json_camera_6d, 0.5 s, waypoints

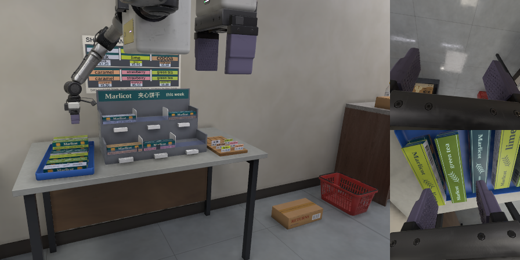R -649 -53 1449, -2 97 25, 36 24 -90, 58. L 40 -101 409, -3 97 25, -38 -24 89, 94. Base. Camera 529, 3 -97 -25
{"right": {"position": [-0.649, -0.053, 1.449], "rotation": [0.934, -0.066, 0.350, 0.355, 0.239, -0.904], "gripper": 0.058}, "left": {"position": [0.040, -0.101, 0.409], "rotation": [-0.924, 0.071, -0.375, -0.380, -0.245, 0.892], "gripper": 0.094}, "base": [0.000, 0.000, 0.000]}

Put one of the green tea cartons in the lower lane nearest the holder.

{"right": {"position": [-0.686, 0.027, 1.465], "rotation": [0.937, -0.060, 0.343, 0.347, 0.248, -0.905], "gripper": 0.058}, "left": {"position": [0.040, -0.101, 0.409], "rotation": [-0.924, 0.071, -0.375, -0.380, -0.245, 0.892], "gripper": 0.094}, "base": [0.000, 0.000, 0.000]}
